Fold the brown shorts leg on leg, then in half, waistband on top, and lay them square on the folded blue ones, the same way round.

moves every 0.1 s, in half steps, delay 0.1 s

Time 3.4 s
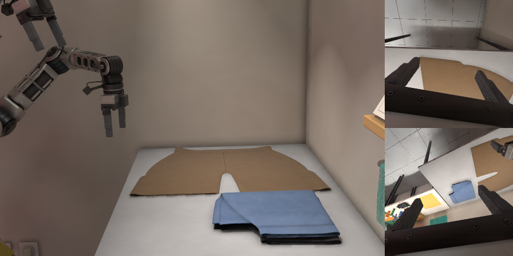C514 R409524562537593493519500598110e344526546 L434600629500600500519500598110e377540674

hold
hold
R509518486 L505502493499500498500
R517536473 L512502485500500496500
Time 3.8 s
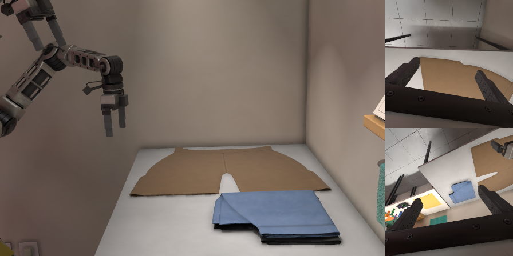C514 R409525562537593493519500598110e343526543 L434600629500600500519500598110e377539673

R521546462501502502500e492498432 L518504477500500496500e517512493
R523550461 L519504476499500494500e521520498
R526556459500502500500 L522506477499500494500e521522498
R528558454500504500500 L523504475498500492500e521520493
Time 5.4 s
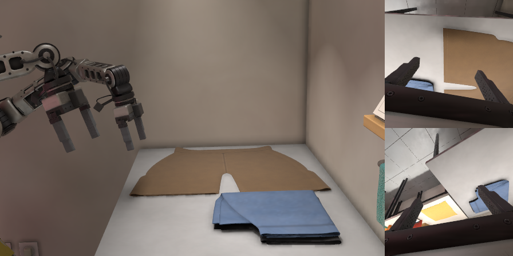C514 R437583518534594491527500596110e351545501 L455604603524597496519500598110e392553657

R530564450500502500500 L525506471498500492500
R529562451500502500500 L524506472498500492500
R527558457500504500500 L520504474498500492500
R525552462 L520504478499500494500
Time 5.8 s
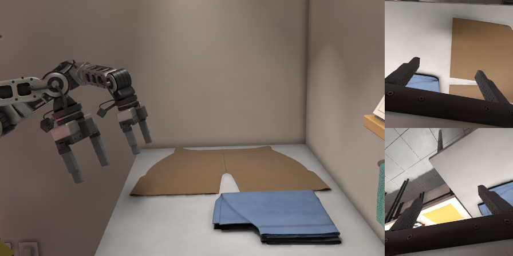C514 R443597507533594490529500596110e356553498 L461605597530595494519500598110e394555651

R523546466500502500500 L518502479499500494500
R518538470 L514502484500500496500
R510522484 L506502490
hold
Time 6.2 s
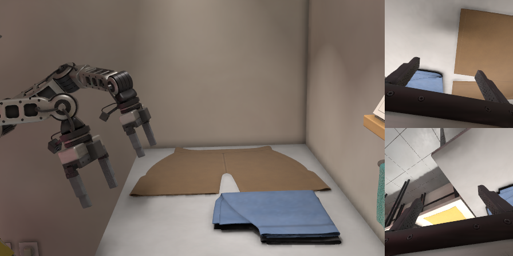C514 R448606500533594490530500595110e359558497 L464606593533594494519500598110e395556647

hold
R500498500
B501500501
B508500508
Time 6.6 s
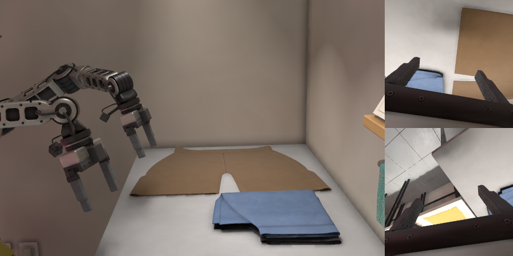C514 R448606500533594489530500595110e359558497 L464606593533594494519500598110e395556647

B521500520
L504504503500500500500 B535501535
R505504502 B547502547
L502502504 B555503555
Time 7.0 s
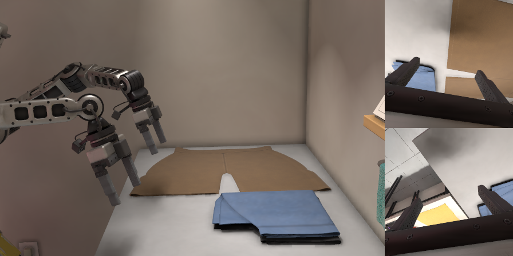C514 R470606512534594493521500598110e381558500 L477606606534594497509500600110e403556654

B560503558
R501500502 L501500502 B559503558
B555503555
B546502547
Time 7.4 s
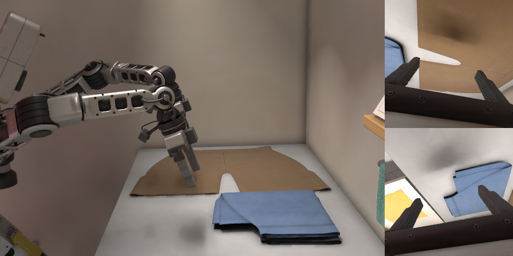C514 R508606539534594498504500600110e423558512 L498606633534594503492500600110e417556667

B535501535
R498498496 L498498496 B521501521
B509501509
R495498496 L498498496 B512500505
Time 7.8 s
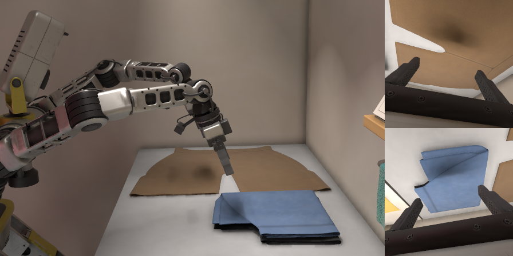C514 R523606553534594501496500600110e439558520 L506606646533594505485500599110e422556673

B526500509
B540500514
B544501516
B538501514
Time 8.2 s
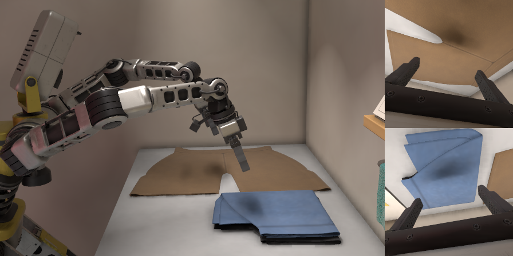C514 R538607561534594502493500600110e456558525 L518606653533594507481500598110e434556678

B524500509
hold
hold
B499500500
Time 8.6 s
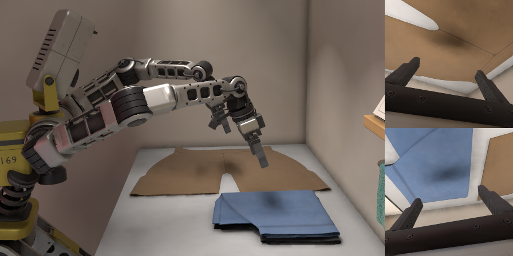C514 R544606565534594503491500600110e463558527 L523606657533594507480500598110e438556680

B502500501
B504500502
B505500502
B506500502
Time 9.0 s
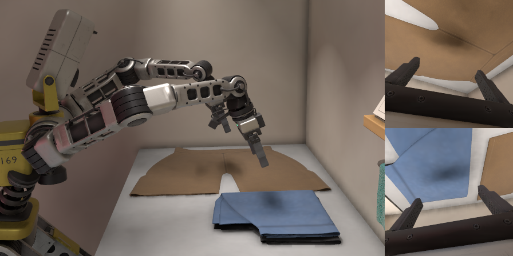C514 R546606566534594503491500600110e465558528 L524606658533594507479500598110e439556681

B506500502
B507500503
B508500503
B508500503
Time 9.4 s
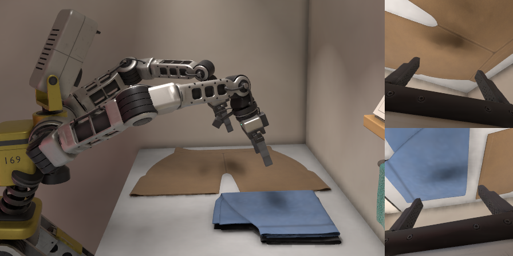C514 R549606568534594503490500600110e468558529 L527606659533594507478500598110e442556682

B509500503
B509500504
B510500504
B510500504
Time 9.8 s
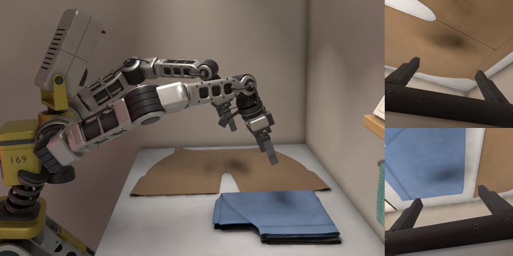C514 R553606571534594504489500599110e473558531 L530606662533594508477500597110e445556683

B511500504
B511500504
B511500504
B510500504
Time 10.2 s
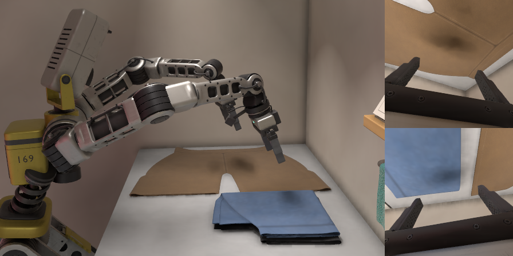C514 R558606574534594504488500599110e478558533 L534606665533594508476500597110e448556685

B510500504
B511500504
B511500504
B510500504
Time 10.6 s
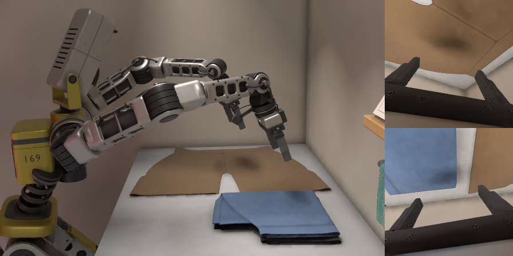C514 R563606577534594504487500599110e484558535 L538606668533594509475500597110e452556687

B509500504
B509500503
B509500503
B508500503
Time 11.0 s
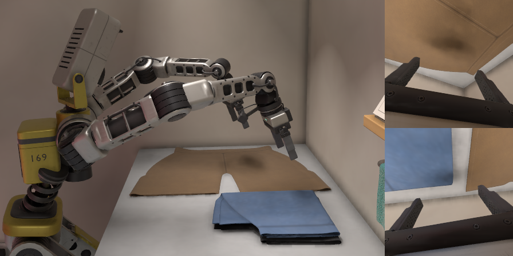C514 R567606580534594505486500599110e488558537 L541606670533594509474500597110e455556689

B508500503
B507501503
B506500502
B505500502
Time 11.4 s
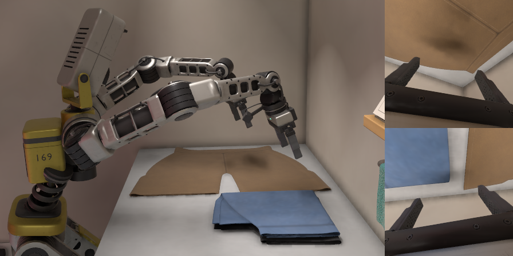C514 R570606582534594505485500599110e492558539 L543606672533594509473500596110e457556690

B504500502
B504500501
B503500501
hold
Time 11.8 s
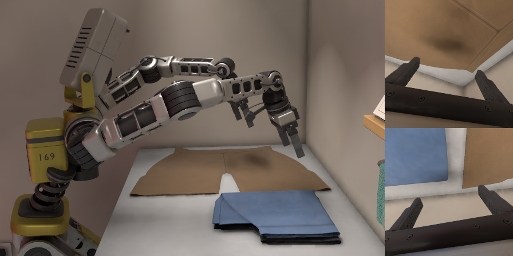C514 R572606583534594505484500599110e494558540 L545606673532594509473500596110e458556691

hold
hold
hold
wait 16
R509510509501500497460 L508510511501500497460
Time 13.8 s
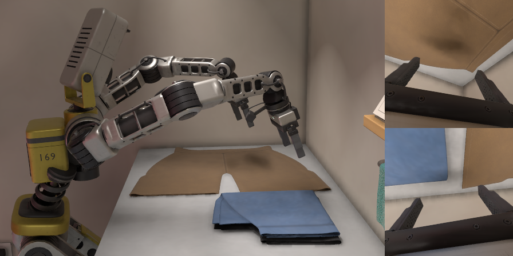C514 R572606583534594505484500599110e494558540 L545606673533594509473500596110e458556691

R518522518501498493460 L517522525502500495460
R526530525502498490460 L525530534503502492460
R530532527502498490482 L528534537503502489482
R534536530502498490500 L530538541502500487500
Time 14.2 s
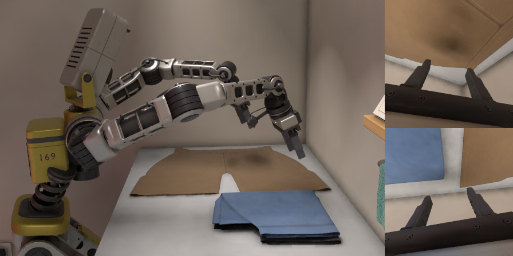C514 R576611587539592506483500599052e496562543 L548611679537592510473500596052e459560693

R537540532502498487500 L534540543502500487500
R538542534502498487500 L537542549502502487500
R539544536502498487500 L538544550504502487500
R540544538503498485500 L536546551504502487500
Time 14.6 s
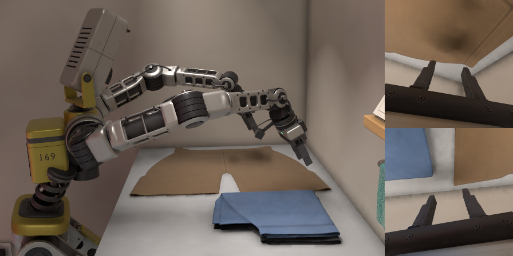C514 R584620594546588508482500598052e500568550 L556620689545588512474500597052e461567696

R539544536503498485500 L537544549504502487500
R538542534502498487500 L536542547502500487500
R537540532502498487500 L535540545502500487500
R534538530502498487500 L531538542502502487500
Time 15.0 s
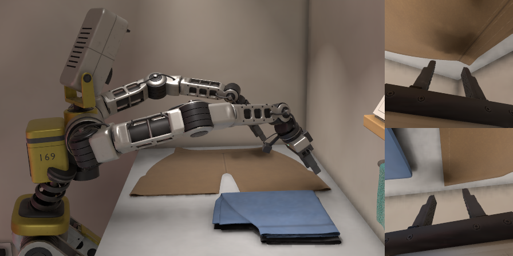C514 R593629602554583511480500598052e502577559 L564629699553583514475500597052e463576697

R530534527502498490500 L529534539503502489500
R526528525502498490500 L526528532504500491500
R522524520503500492500 L520524526503500492500
R513514511502500495500 L511514517
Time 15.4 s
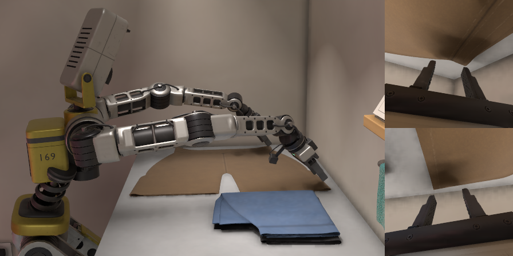C514 R599636608561579513479500598052e502586568 L570636707560579515476500597052e465585695

hold
hold
hold
hold
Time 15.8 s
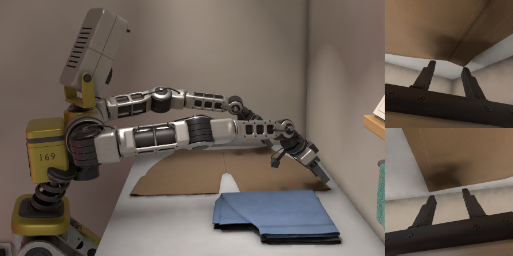C514 R600638609562578513479500598052e502587568 L571638709561578515476500597052e466586695

R502506499 L504508498
R502514499 L508514498
R500516500 L505516497
R500508500 L502508499
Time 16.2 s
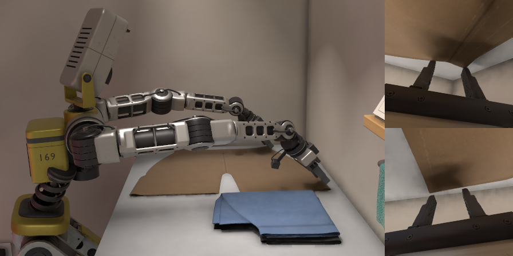C514 R600640609562578513479500598052e502588569 L572640708561578515476500597052e467588693

R500506500 L500506500
L500508500
R498504501 L500508500
R498502501 L500506500
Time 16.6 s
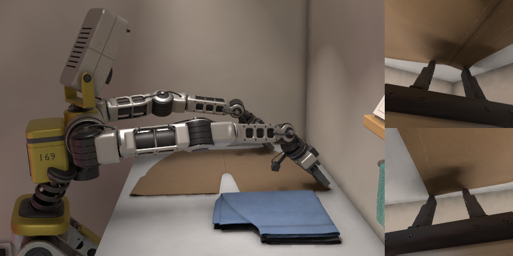C514 R600641609562578513479500598052e502589569 L572641708561578515476500597052e467589692

R500502500 L500506500
R500504500 L500506500
R500504500 L500508500
R500504500 L500508500
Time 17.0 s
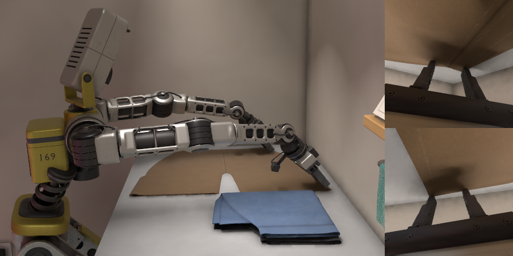C514 R600641609562578513479500598052e502589569 L572642708561578515476500597052e467590692

R500506500 L500508500
R500506500 L500510500500500500500
R500508500
hold
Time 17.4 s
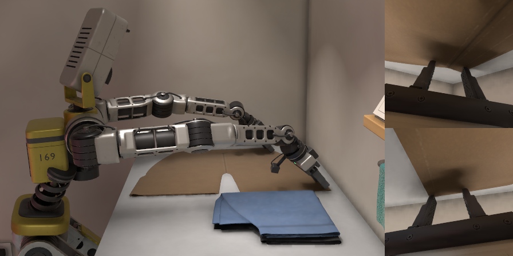C514 R600642609562578513479500598052e502590569 L572643708561577516476500597052e467590692

R503506501
hold
hold
R500502500
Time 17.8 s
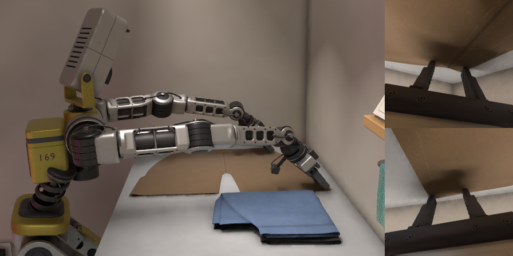C514 R600643609562578513479500598052e502590570 L572643708561577516476500597052e467590692

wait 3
R501504502
R501506502 L500508500
R500508500
hold
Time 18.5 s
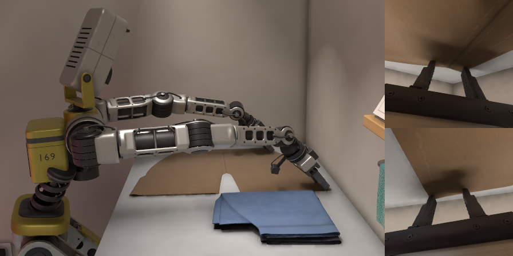C514 R600643609562577513479500598052e502590569 L572643708561577516476500597052e467590692

L500510500
hold
hold
R499508503499500503490 L501510497500500500490
R499510507499500503490 L501510493500500500490
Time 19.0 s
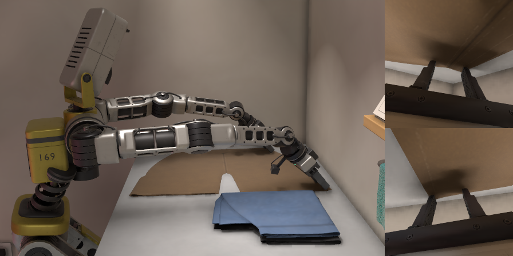C514 R600643609562577513479500598045e502590569 L572643708562577516476499597043e467590692

R499510512498500501490 L502510487498500501490
R497510515500500500490 L503510485498502501490
R497510515501500502490 L503510485499502503490
R496510513499500503490 L503510485499500503490
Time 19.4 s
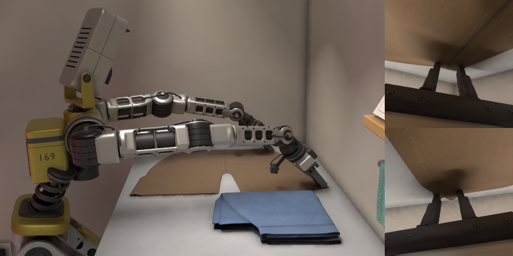C514 R600643611562577513479500598025e502591572 L572643706562577516476499597024e467590692

R498510513499500503490 L503510485496500502490
R497510508501500502490 L502510487498500501490
R497512506501500502492 L501510493498500501493
R497510504501498502493 L501510493498500501493
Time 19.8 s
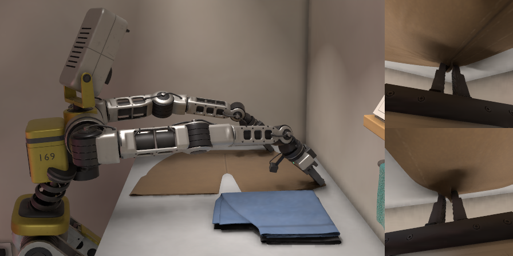C514 R599643613562577513480500598010e501592574 L573643704562577516476499597007e468590691

R499510503499500503495
R498512501499500503495
hold
R500512500 L500510496499502503500
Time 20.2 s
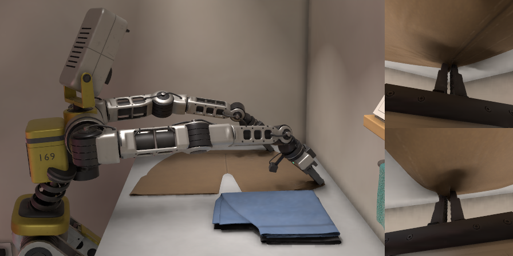C514 R599643613562577513479500598008e501592574 L573643704562577516475500597007e468590691

hold
hold
R496498500500500500500 L498504496
R491484500 L498496496497500504500
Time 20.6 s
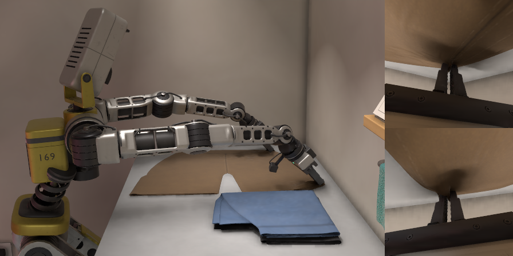C514 R599643613562577513479500598007e502591573 L573643704562577516476500597006e468590691

R486468498 L496488497
R484456499499502498500 L494480497
R481450499501502497500 L493474499499500503500
R478448500 L491474500
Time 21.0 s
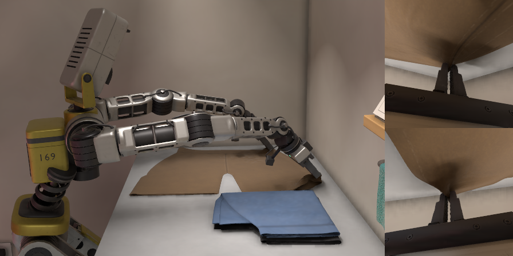C514 R595634613563577513480500598007e502582565 L572639704560579515476500597006e467587692

R472448499501502497500 L491472496499500503500
R468446499 L488472499
R465446498499502498500 L488472499499500503500
R463446499499502498500 L487474500
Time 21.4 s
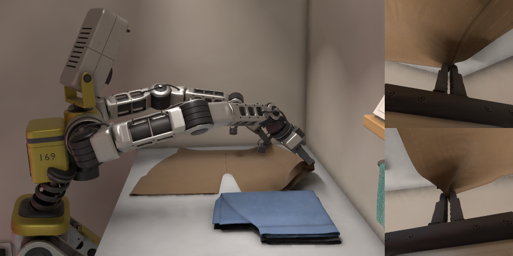C514 R589623613565575512482500598007e500571558 L569633703559580514476500597006e465581695

R460448501501502497500 L485474497497500504500
R457450500502504499500 L483472498
R454454499500504500500 L481474499499500503500
R454456499499502498500 L481478499500500504500
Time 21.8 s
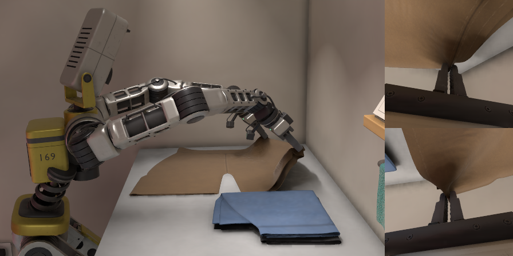C514 R579612613566575511484500599007e497562552 L566627703557581513476501597006e462576698

R456460498499502498500 L484480499
R459464499500502500500 L483482498499500503500
R464470501502502499500 L485484501
R469476501 L487486500
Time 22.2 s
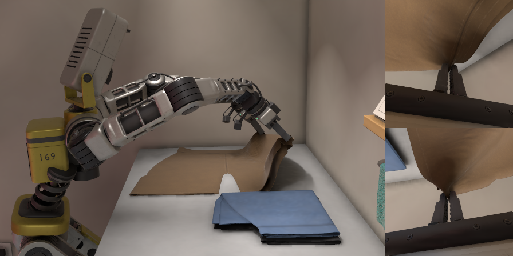C514 R570604613567574510485500599007e494555547 L562623702556582513476501597006e460572701

R482486500500502500500
hold
R500502500 L500502500
hold
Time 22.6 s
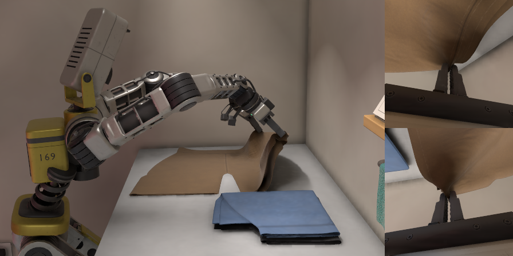C514 R568602613567574509486500599007e493554547 L561622702555582513476501597006e459571702

hold
hold
hold
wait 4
B495500502
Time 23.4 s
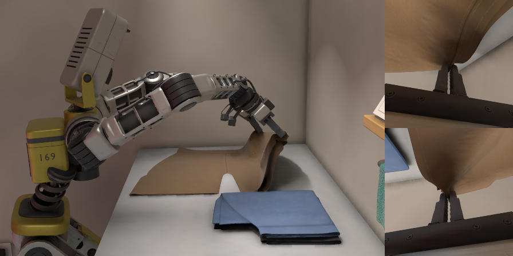C514 R568602613567574509486500599007e493554547 L561622702555582513476501597006e459571702

B484500505
B471500509
B459500512
B449499515
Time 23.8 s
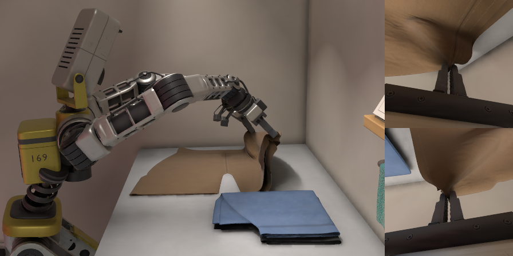C514 R557602613567574511484500599006e483554546 L548622703555582514474501597006e446571700

B442499518
B438499520
B437499520
B439499519
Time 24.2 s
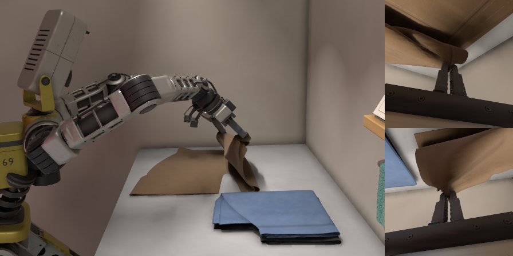C514 R531602615566574515478500598007e462554543 L517622704554582518468501595006e415571695

B444499517
B451499515
B461499512
B472500509
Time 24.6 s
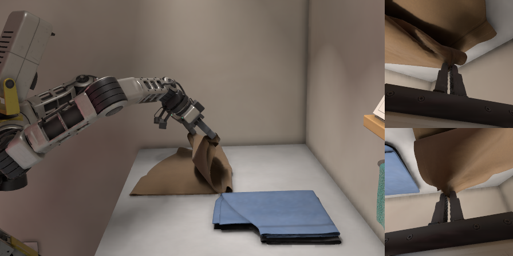C514 R510602614566573518474500596006e444554539 L491622702554582520464501593006e390571689

B485500505
hold
hold
hold
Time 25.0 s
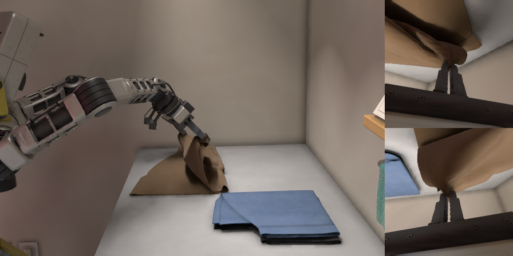C514 R506602614565574518473500596007e441554538 L487622702553582521463501593006e386571687

hold
hold
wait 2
R496502500502500495500 L503496501502502495500
R488504499502500490500 L507492501503504492500
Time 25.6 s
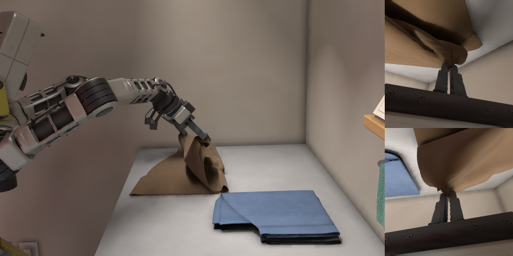C514 R506602614566573519473500596006e440554538 L487622702554582521463501593006e386571688

R484504499502502487500 L510488502503504489500
R482504500503502485500 L513486502504504487500
R479506499505500484500 L513488502506506486500
R478506500506500481500 L513486502507506483500
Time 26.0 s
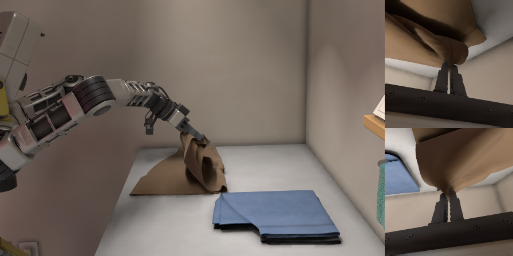C514 R503603614573566520474500596006e439552536 L490620702561576521467501594006e384570690

R477506499505500479500e506510486 L514486502506506481500
R475506500505500479500e508514489 L513486504506508481500
R475506500505502479500 L513490504506508481500
R473506500504502478500 L514490502506506481500
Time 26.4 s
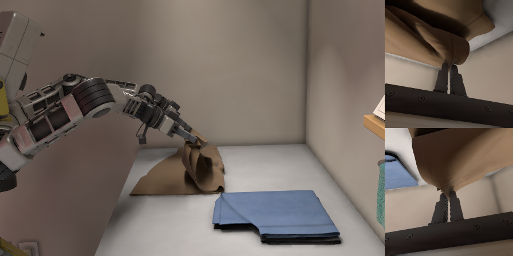C514 R497605614582553522474500596006e440554534 L493617703572566521472501596006e381570692

R472508499506500477500 L514492502506506481500
R472508499507500478500 L514494502506506481500e491516514
R472506499507502478500 L513496502505506479500
R471506501506502477500 L512496505505504479500
